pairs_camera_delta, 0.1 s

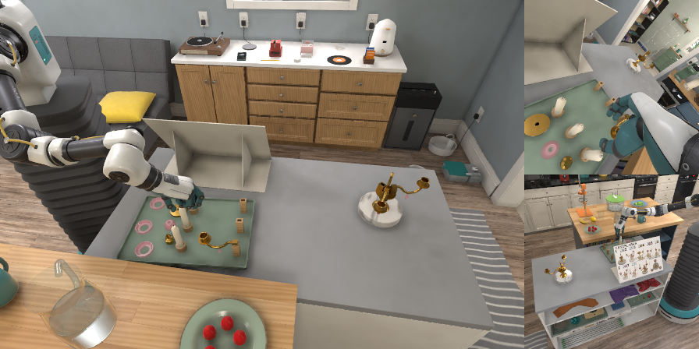R -222 87 848, -1 73 68, 95 -21 23, 42, tips 15 18 124, 24 75 126, 6 75 125, -10 40 66, -22 39 60. Base. Camera 798, -3 -74 -68

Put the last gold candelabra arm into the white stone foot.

position x=+10 y=+11 z=-3 rotation rx=+0.0 ry=+7.2 rz=+6.2 grip=+1 thumb thumb_x=+0 thumb_y=+0 thumb_z=+0 index index_x=+0 index_y=+0 index_z=+0 middle middle_x=+0 middle_y=+0 middle_z=+0 ring ring_x=+0 ring_y=+0 ring_z=+0 little little_x=+0 little_y=+1 little_z=+0 | base forward=+0 left=+0 turn_left=+0.0
